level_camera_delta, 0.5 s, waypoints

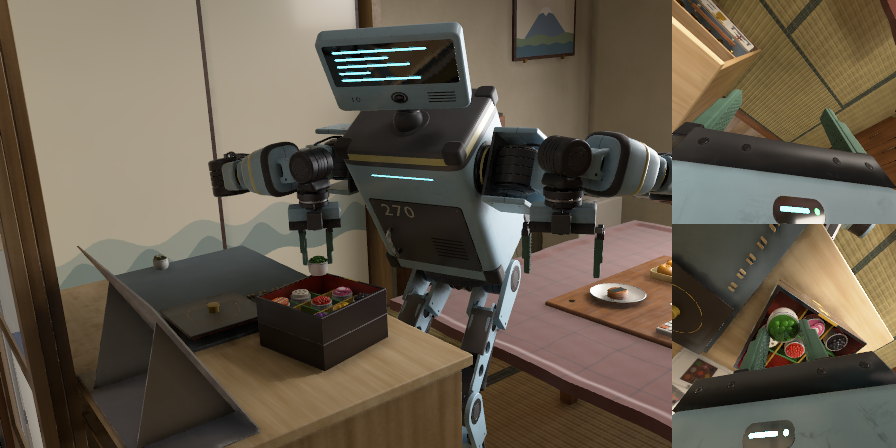R -68 454 1395, 0 100 1, 100 0 2, 43. L 390 426 1166, 0 100 -1, 93 0 -38, 110. Base. Camera 613, -2 26 97, 100 6 0

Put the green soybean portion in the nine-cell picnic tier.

R503500498500499500496 L500500500
